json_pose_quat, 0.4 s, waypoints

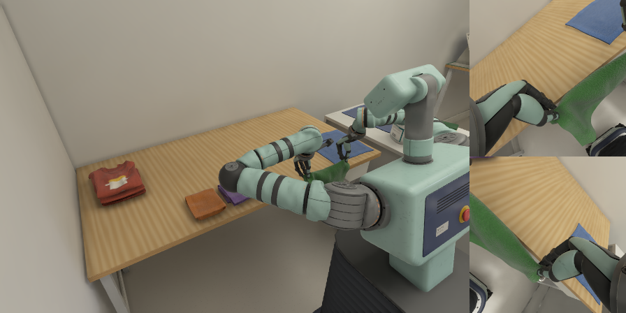R 416 -135 879, -31 4 -95, 95 0 -31, 0, tips 13 32 105, 18 44 106, 5 43 105. L 415 72 880, -30 -18 -94, -95 0 31, 0, tips 14 -31 105, 18 -44 106, 4 -43 104. Base. Camera -200 691 1523, 74 -38 -55, -48 -88 -4
{"right": {"position": [0.416, -0.135, 0.879], "rotation": [0.123, -0.700, -0.697, 0.098], "gripper": 0.000, "thumb": [0.013, 0.032, 0.105], "index": [0.018, 0.044, 0.106], "middle": [0.005, 0.043, 0.105]}, "left": {"position": [0.415, 0.072, 0.880], "rotation": [0.173, 0.706, -0.685, -0.046], "gripper": 0.000, "thumb": [0.014, -0.031, 0.105], "index": [0.018, -0.044, 0.106], "middle": [0.004, -0.043, 0.104]}, "base": [0.000, 0.000, 0.000]}

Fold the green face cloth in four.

{"right": {"position": [0.423, -0.135, 0.928], "rotation": [0.101, -0.701, -0.702, 0.076], "thumb": [0.018, 0.067, 0.085], "index": [0.015, 0.020, 0.093], "middle": [0.004, 0.032, 0.098]}, "left": {"position": [0.422, 0.072, 0.928], "rotation": [0.150, 0.709, -0.689, -0.023], "thumb": [0.018, -0.065, 0.085], "index": [0.015, -0.019, 0.092], "middle": [0.005, -0.035, 0.099]}}
